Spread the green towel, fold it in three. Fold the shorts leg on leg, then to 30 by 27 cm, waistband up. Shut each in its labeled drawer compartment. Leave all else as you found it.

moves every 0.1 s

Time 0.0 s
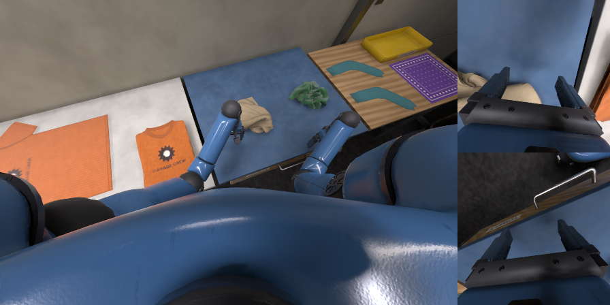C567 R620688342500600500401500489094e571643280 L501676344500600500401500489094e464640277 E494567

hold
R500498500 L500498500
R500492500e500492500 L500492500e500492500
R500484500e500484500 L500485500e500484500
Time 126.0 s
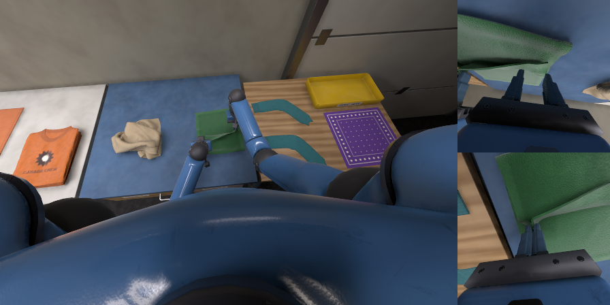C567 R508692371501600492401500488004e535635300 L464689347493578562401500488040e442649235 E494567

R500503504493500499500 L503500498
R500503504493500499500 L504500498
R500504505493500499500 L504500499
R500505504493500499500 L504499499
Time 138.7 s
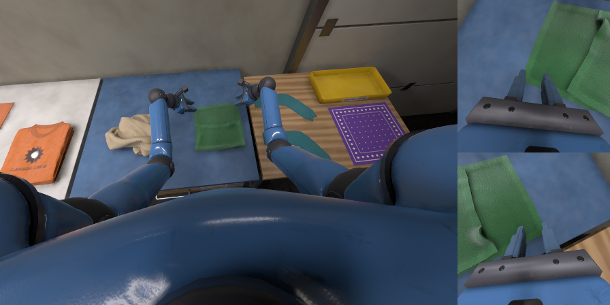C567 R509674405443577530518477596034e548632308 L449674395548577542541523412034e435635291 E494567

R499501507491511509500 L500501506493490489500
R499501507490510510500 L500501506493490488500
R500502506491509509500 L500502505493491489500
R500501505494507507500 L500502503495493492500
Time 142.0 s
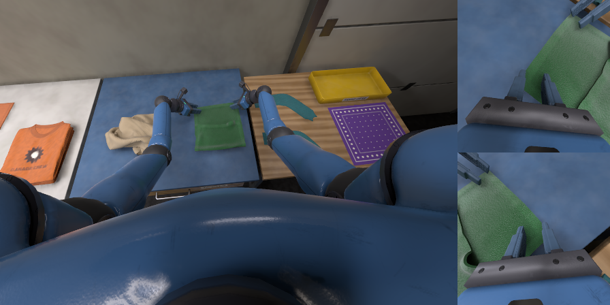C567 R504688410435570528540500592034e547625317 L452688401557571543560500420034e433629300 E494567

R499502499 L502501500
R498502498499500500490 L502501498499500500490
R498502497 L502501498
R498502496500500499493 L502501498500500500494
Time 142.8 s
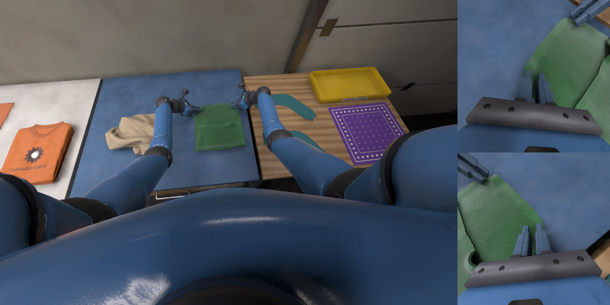C567 R503688409435571528540500592014e547627315 L454688400557571542559500420013e434630299 E494567

R497504496500499500493 L503502497500500500493
R498504496 L503502497
hold
L501503500
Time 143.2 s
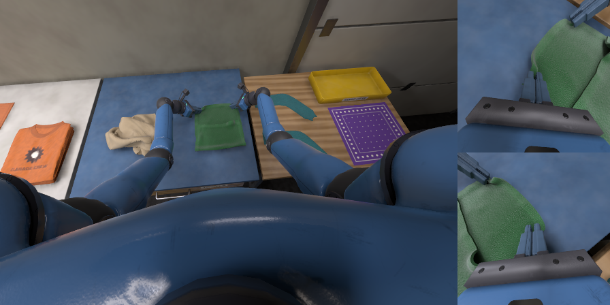C567 R502688408435570528539500592005e547628314 L455688399557570542559500419005e435631297 E494567

R499504499 L501503501
hold
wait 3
R499500497502497499500 L501499499502502501500
R499496495505494499500 L501494497505506502500
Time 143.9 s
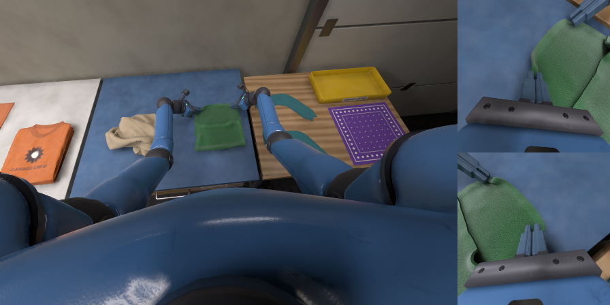C567 R502688407434570528538498593005e547628314 L455688399557570542558502419005e435631297 E494567

R499489494508491500500 L501488496508510502500
R500483492511488500500 L501483494511512502500
R500482491512487500500 L501482492512513503500
R501484490512487500495 L502484491512513503500
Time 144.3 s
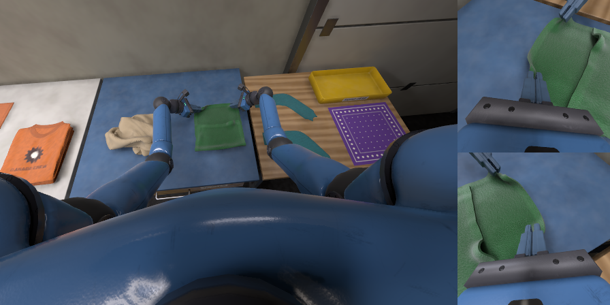C567 R502682404430566527522484596005e548631309 L455682396562566542543517411005e434633293 E494567

R501486490512486500500 L502486491512513503500
R500488489512486500500 L501487492512513503500
R500489489512487499500 L501489490511513503500
R501490488512487499500 L502490489511513504500
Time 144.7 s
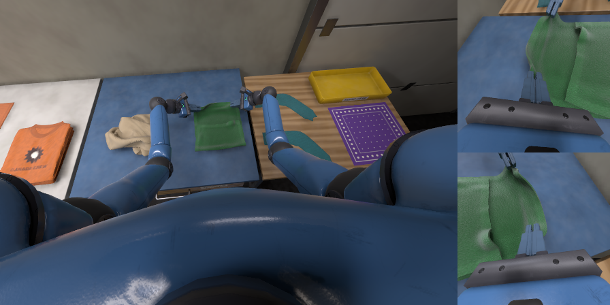C567 R502677400426562525504468594003e549634305 L456676393566562542526533409005e434636290 E494567

R501490487512487499500 L503490488512513504500
R501491485512487498500 L503491487511514504500
R502491484512487498500 L502492487511513504500
R502492485512487498500 L502492487512513504500
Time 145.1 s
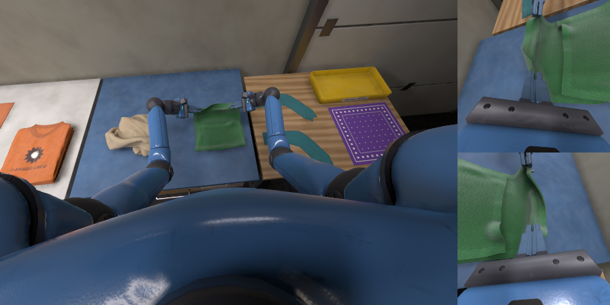C567 R503672393422559521483449584003e550637301 L457672387571560538503551414005e434638286 E494567

R501493485512487498500 L502493486511513504500
R501493484512486498500 L502493486511513504500
R501495484512486499500 L502494487512513504500
R501496485512487499500 L502496487511513505500
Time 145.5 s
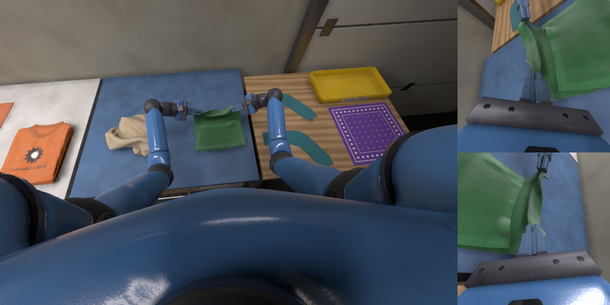C567 R503669386420558515465435567003e551639297 L458669381574558534482566427004e434639283 E494567

R501497486512487498500 L502497487511513505500
R501498487512487498500 L502498488512513504500
R501499488513488499500 L502499489512513504500
R501500488513488499500 L501500490512512504500
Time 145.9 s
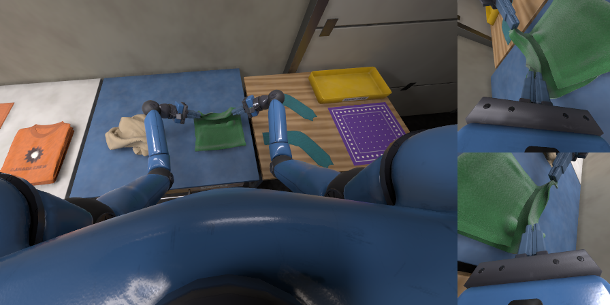C567 R504669380419557511453425546003e551641294 L459668375576558529464575445004e434640281 E494567

R501501488513488499500 L501501490512512504500
R501501489513488499500 L501502490512512503500
R501502489513488499500 L502502490513512503500
R501502490512488499500 L501502490512511504500
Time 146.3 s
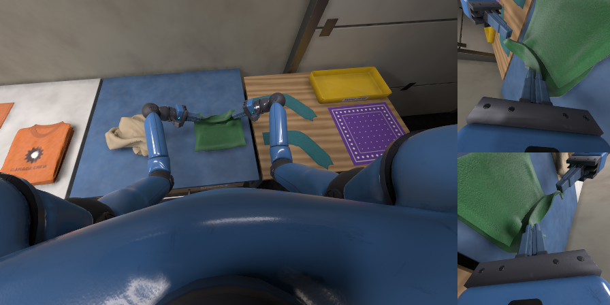C567 R504669375418557507445419520003e552642291 L460669371578557526451581468004e435642278 E494567

R501501493507493499500 L501501494507507503500
hold
hold
hold
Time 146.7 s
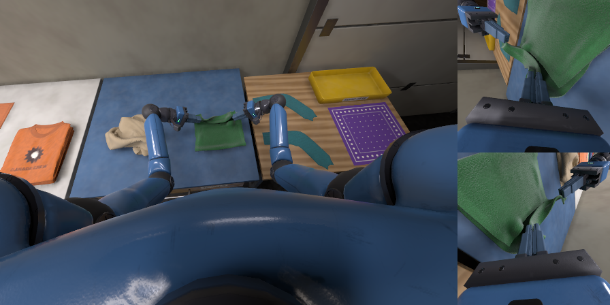C567 R505670373418557506444418512003e552642290 L460669369578557525448582477004e435642278 E494567

R500501496506494500500 L500501496505505501500
R501502491512489499500 L501502491511510503500
R501503489514488499500 L501503490513512504500
R501503489513488499500 L501503491513512504500
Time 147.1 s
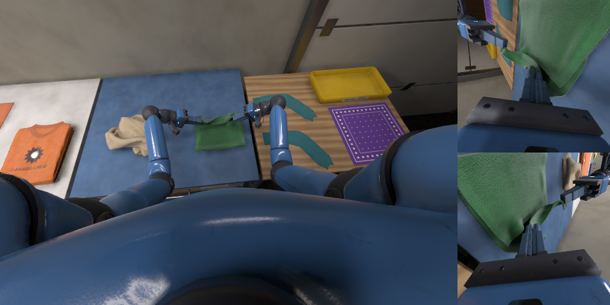C567 R505671370418557503443418492003e552643289 L460670366579557523442582494004e435643276 E494567

R501504490513488499500 L501504491512512504500
R501504491513488499500 L501504492512512504500
R501504492513488499500 L501504493512512504500
R501504492513488499500 L501504493513512504500
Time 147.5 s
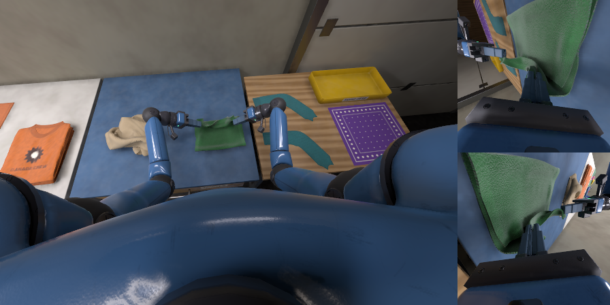C567 R505672367418558500445422469003e552644287 L461672363579558519439577517004e435643275 E494567

R501504492513488499500 L501503493513512504500
R501503492513488499500 L501503493512512504500
R500503493513488499500 L501504494512512503500
R500504494514488500500 L500504495513512502500
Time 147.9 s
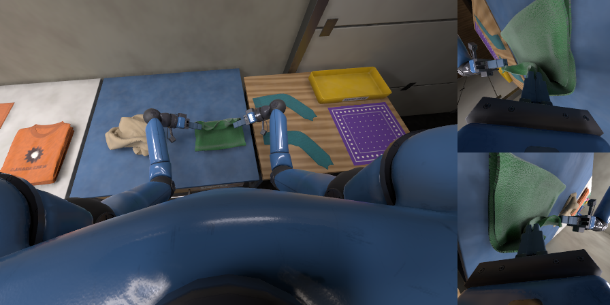C567 R506674363419559497452432444003e552644285 L461674360579559516440568543004e436644274 E494567

R501504494514488501500 L500504495513512502500
R501504494513488501500 L501504494513512503500
R501504494513488501500 L501504494513512503500
R501505494513488500500 L501505495513512502500
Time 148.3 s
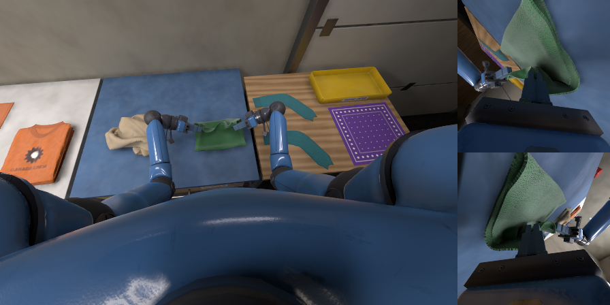C567 R506676360419559494467447421003e552645284 L461676358579560513450552569004e436644273 E494567

R500505495513488500500 L500505495513512502500
R500505495513488501500 L500505495513512502500
R500506495513488501500 L500505496513512502500
R501506495513488501500 L501506496513512502500
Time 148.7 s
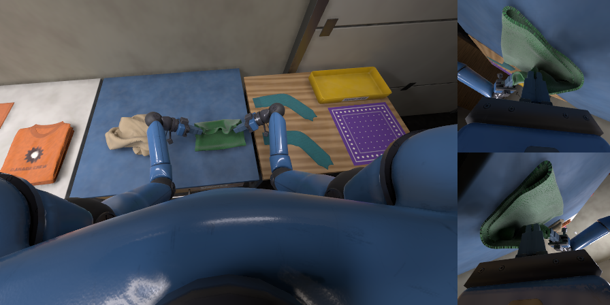C567 R506679358420560491484464408003e552645284 L461678356580560510463535586004e436644273 E494567

R501506495514488500500 L501506497513512503500
R501506496514488500500 L500506497513512503500
R500506497513488501500 L500506497513512502500
R500506498513488501500 L500506497512511502500
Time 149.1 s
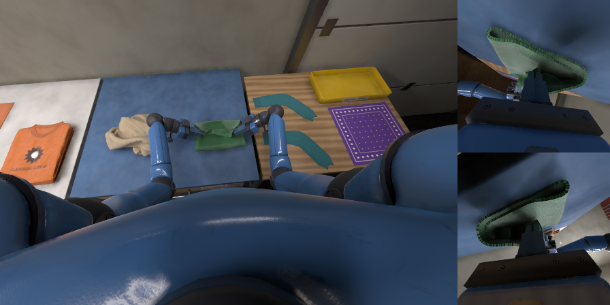C567 R507682357421561489502484401003e552645283 L462681354579561507479515597004e436644273 E494567

R500505498511490500500 L500505498510509502500
R500503498507494500500 L500504498507507501500
R500501499504497500500 L500501499504503501500
hold
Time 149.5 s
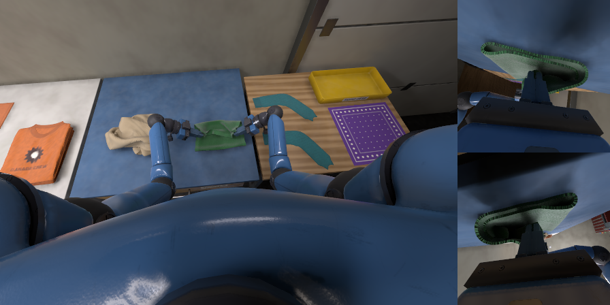C567 R507683356422562488513496401003e552645283 L462683354578562506489503599004e436644273 E494567

L500500500500500500500
hold
hold
R502500500 L498499499
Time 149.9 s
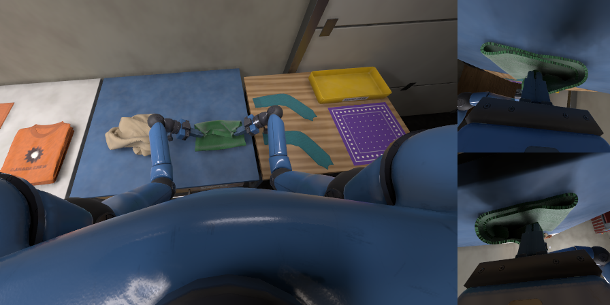C567 R507683356423562488513497401003e552645283 L462683354578562506489503599004e436644273 E494567

R504499500 L496499499
R506499500 L494499498
R508499501 L493499498
R508499501 L492499497
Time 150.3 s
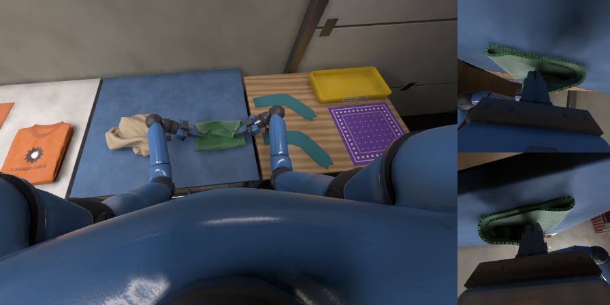C567 R509683356422562488512497401003e552645283 L459683353578562506489503599004e436644273 E494567

R508498501 L492499498
R507499500 L493500498
R504499500 L495499499
R502499500 L498499499
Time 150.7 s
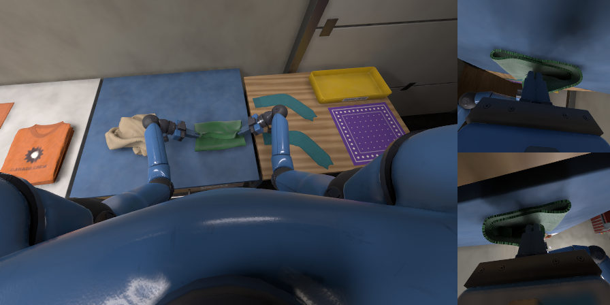C567 R512683356422562488513496401003e553645284 L456682352578562506489503599004e435644272 E494567

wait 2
R500500500
L500500500
R500501501 L500501500
R500501503 L500502500
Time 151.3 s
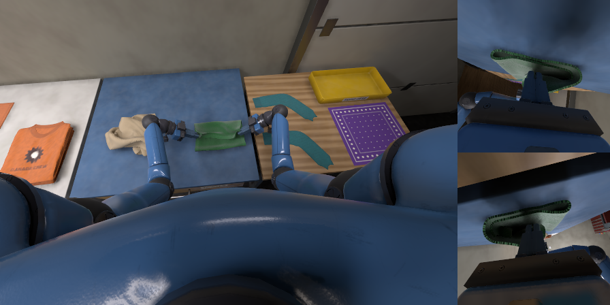C567 R512683357422562488513496401003e553645284 L456683352578562506489503599004e435644272 E494567

R501502504 L499502501
R501503505 L499503501
R501503506 L499504501
R501503505 L499504501
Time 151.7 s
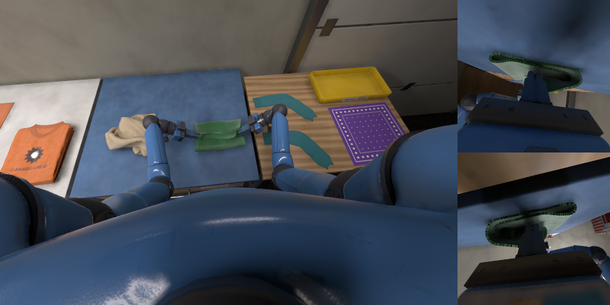C567 R513684359422562488513496401003e553644286 L456684353578562506489504599004e434644273 E494567

R500503504 L498502501
R500502503 L499502501
hold
hold
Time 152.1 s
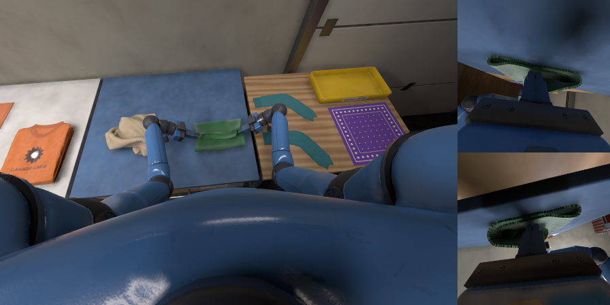C567 R513685360422562488513496401003e553643288 L455685353578562506489503599004e434643274 E494567

L500499500
R500500500
R500500500500500500522 L500499500500500500521
hold
L500500500
hold
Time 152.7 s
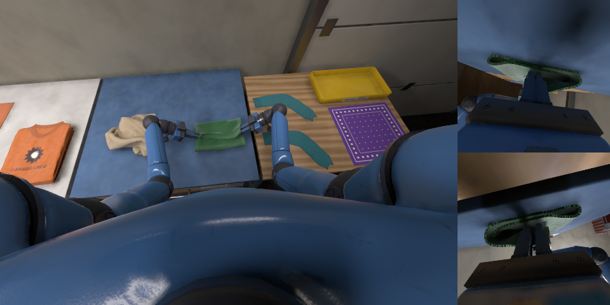C567 R513685360422562488512496401020e553643288 L455685353578562506489504599004e434643274 E494567

hold
hold
R501500500
R504500500 L496499499
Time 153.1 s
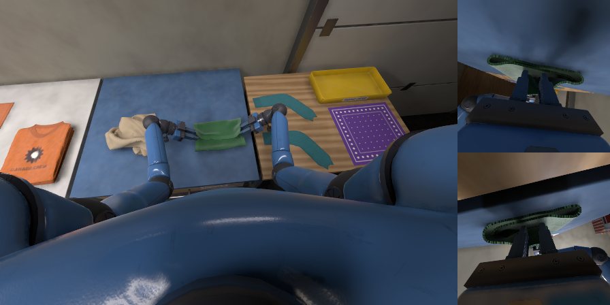C567 R513685360422562488513496401025e553643288 L455685353578562506489503599025e434643274 E494567

R508499500 L492499498
R512499500 L488499497
R515499500 L486499496
R516499500 L486499496
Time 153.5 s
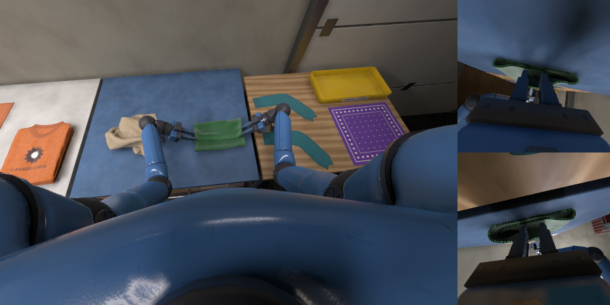C567 R517685361422562488513497401025e555643288 L451685352578562506489503599025e433643273 E494567

R515499499 L486498497
R512498499500499500500 L488498497
R511497499 L490497497
R510497498500500499500 L491496497500500502500
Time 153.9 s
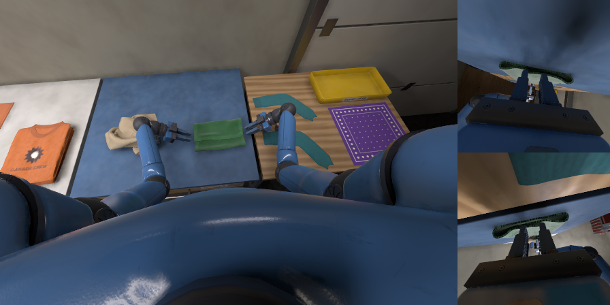C567 R524684360422562487513497401025e557643289 L445684351578562506489503599025e431643274 E494567

R509496498501500497500 L492495497501500503500
R508493499501500497500 L493493496501500503500
R507490498501500497500 L492490497501500503500
R507488498502500497500 L493488497500500504500
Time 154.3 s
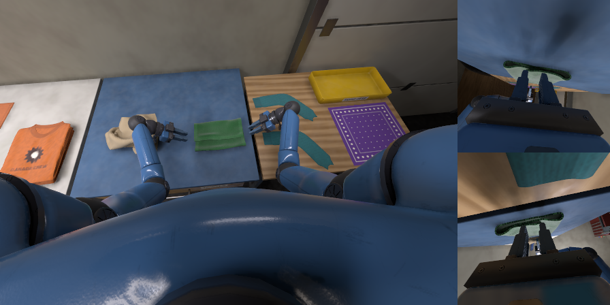C567 R527682360425565488513497401025e557643288 L442681349576565507489502599025e431643272 E494567

R507486498502500497500 L494486497500500504500
R506484498501501497500 L495484497501500503500
R504483498501501497500 L496484497501500503500
R503486498501500497500 L498487498
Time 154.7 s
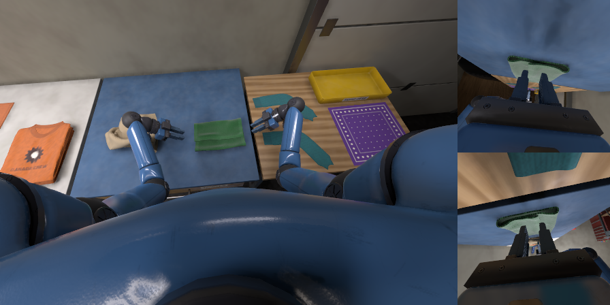C567 R530675359428569491512499401025e557644286 L439675348572569508489500599025e431644271 E494567

R502490499 L499490499500500502500
R501494499
R500498500500500500500 L500498500
hold
